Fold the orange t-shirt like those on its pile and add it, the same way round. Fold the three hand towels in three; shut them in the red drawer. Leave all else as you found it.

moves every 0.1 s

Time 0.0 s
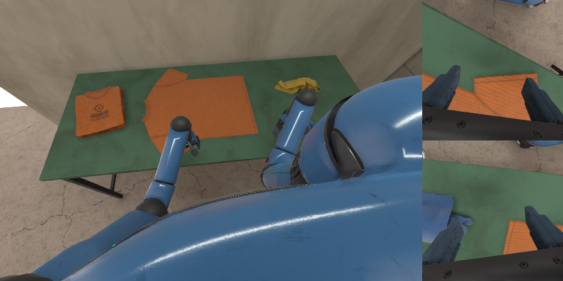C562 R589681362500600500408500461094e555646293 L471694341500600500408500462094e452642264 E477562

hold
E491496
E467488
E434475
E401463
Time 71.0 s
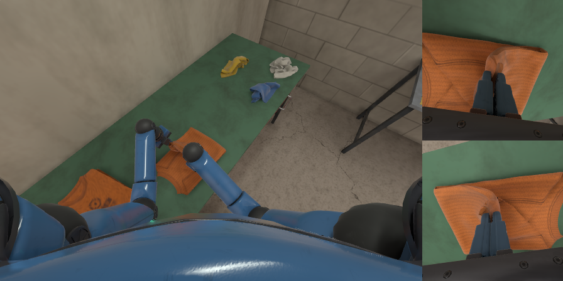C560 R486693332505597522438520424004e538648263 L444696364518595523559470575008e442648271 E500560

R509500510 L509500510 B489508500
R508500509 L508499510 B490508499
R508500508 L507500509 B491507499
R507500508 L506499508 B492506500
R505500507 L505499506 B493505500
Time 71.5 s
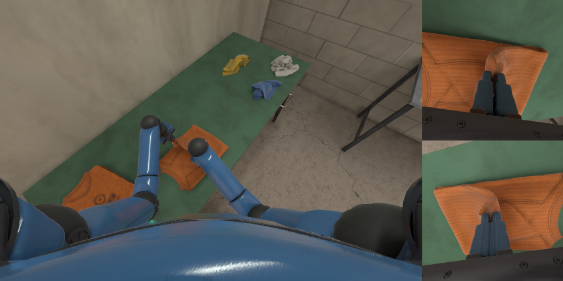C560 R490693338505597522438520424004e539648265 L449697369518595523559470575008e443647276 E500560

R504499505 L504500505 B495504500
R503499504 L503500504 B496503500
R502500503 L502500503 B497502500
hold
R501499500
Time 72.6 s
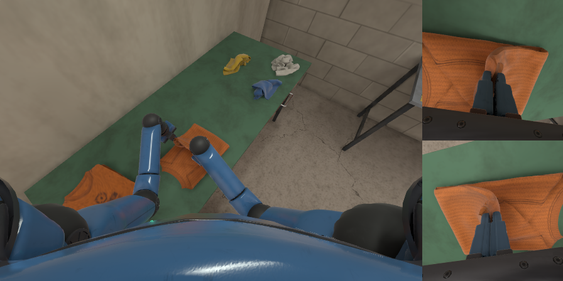C560 R491694339505598522438520424004e539648265 L449697370518595524559470575008e443646277 E500560

R487517487498500500500 L491512490501500499500
R485520485498500500500 L489515488
R486519485498500500500 L488515488502500499500
R487519486498500500500 L489515489
R487519486498500500500 L490516489501499499500
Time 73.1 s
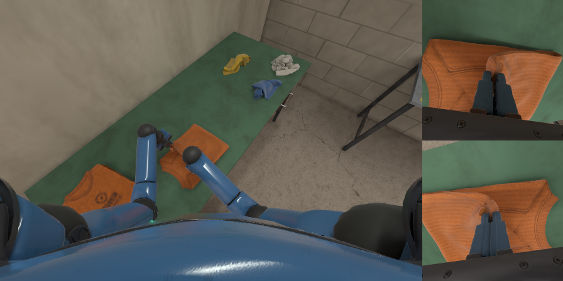C560 R484703332506598518438518423004e537648264 L444704365520595525559468574008e442648271 E500560

R488519487498499500500 L490516489501499499500
R489518488498499500500 L490516488502500499500
R489518487497500501500 L490516489
R489518487 L491517488501500499500
R490518488498500501500 L491517489501500499500
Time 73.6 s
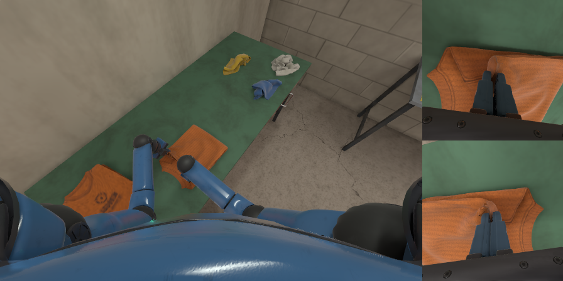C560 R477715324505599514439514422004e535648264 L438715358522593528558464573008e442649265 E500560

R491518489497500501500 L491518489
R491517489497500501500 L491518489502500499500
R492516490498500501500 L492517490
R495510494 L495511494
hold
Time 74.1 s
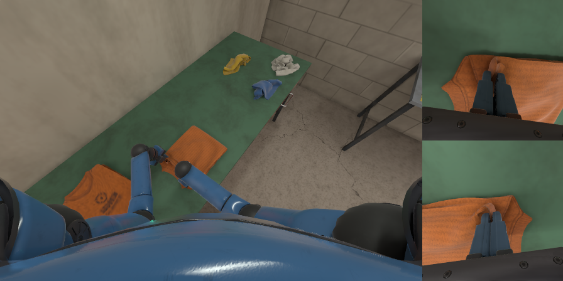C560 R474723320504599511438511422004e532647265 L434723354523593529557462573008e441650261 E500560

hold
hold
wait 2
R502502498 L501501499
R503504497 L503503498
R503504498 L503504497
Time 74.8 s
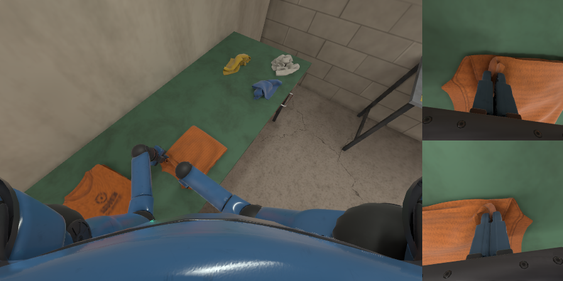C560 R474723319504599511438511422004e533647264 L435723353523593529557463573008e442650261 E500560

R502503498499500500510 L502502498500500500504
R501501499499500500507
R500500500 L500500500
hold
hold
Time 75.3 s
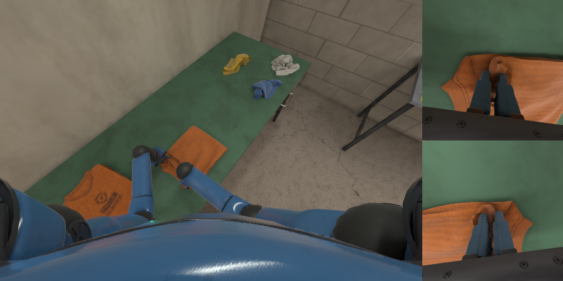C560 R475724319504599510438510422011e533647264 L435724353523593529557463573012e442650260 E500560

hold
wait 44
R500500500500500500510 L500500500500500500512
R500500499
hold
hold
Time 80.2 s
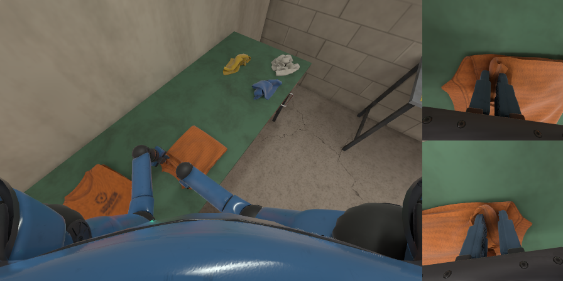C560 R475724319504599510438510422021e533647264 L435724353523593529557463573020e442650261 E500560

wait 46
R500500500500500500511 L500499500500500500512
hold
L500499499
hold
hold
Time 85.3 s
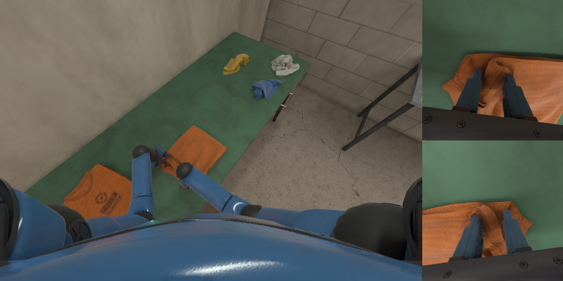C560 R475724319504599510438510422032e533647264 L435724352523593529557463573036e442650260 E500560

hold
R500499500500500500507 L500499500500500500505
R500495500 L500496501497500502500
R501491500498500501506 L500491501494500505505
R501485501497500501500 L500485501493500506500
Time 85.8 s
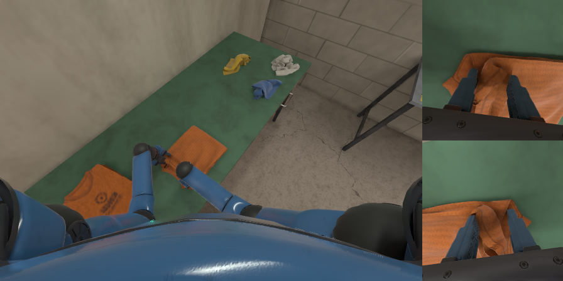C560 R475723319504599510438510422044e534647264 L435722353521594527558466574046e442650262 E500560

R502479502497500500507 L500480501493500506506
R502474503497500500500 L500475502493500506500
R502473502497500500500 L499474502493500505500
R501483501 L500484501495500503500
L500495500
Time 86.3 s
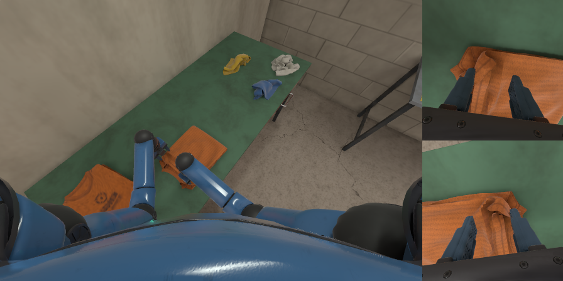C560 R475711320503600504438505421052e534647265 L435711354511598514561482577052e442649266 E500560

hold
hold
R500499500
B504497500
B510493500
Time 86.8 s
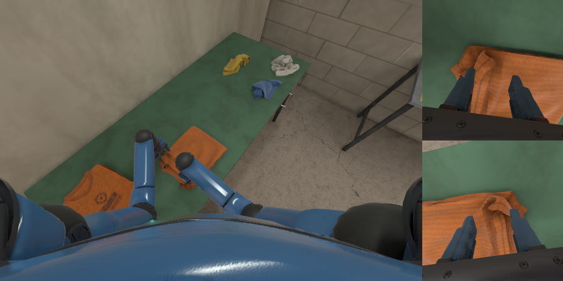C560 R476710321503600504438506421052e534647266 L436710354511598514561482577052e442649267 E500560

B517487500
B522483500
B528479500
B532476500
B534474501
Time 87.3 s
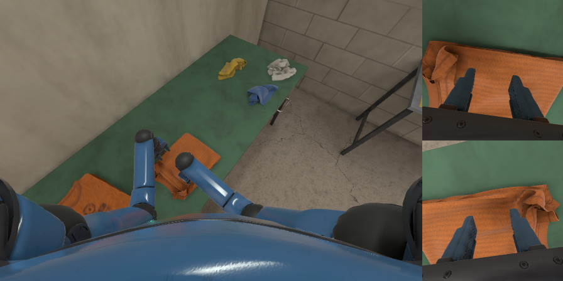C560 R475710320503600504438505421052e532647263 L435711353511598514561483577052e440649265 E500560

B534474501
B533475500
B531477500
B527479501
B523483500
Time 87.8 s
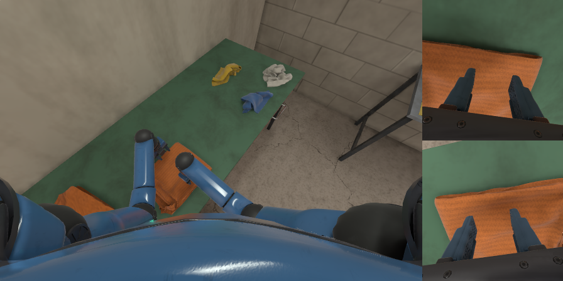C560 R475711320503600504438505421052e532647263 L435711353510599514561483577052e440649265 E500560

L499499499 B517487500
B510492500
hold
hold
R503502503499500501500 L502502503498500502500 B500500500
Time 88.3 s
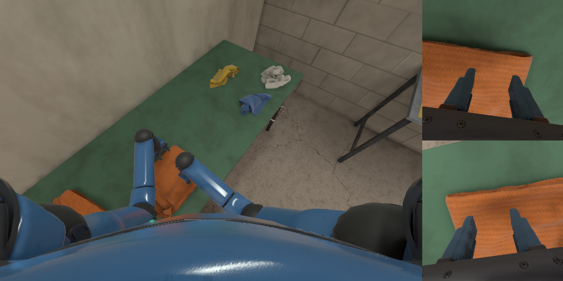C560 R476711320503600504438505421052e534647265 L435711354510599513561483577052e442649267 E500560

R508506510497500502500 L506505511495500504500
R511507514496500503500 L509507516494500505500
R511508515496500503500 L510508517493500505500
R511507514497500503500 L509507515494500505500
R510506512497500503500 L507506513494500504500
